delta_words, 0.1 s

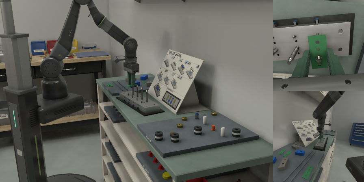R -41 445 1695, 0 100 0, -46 0 89, 31. Base. Camera 548, -1 28 96, 100 3 0

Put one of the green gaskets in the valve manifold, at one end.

R down 19 close 31 B500500500
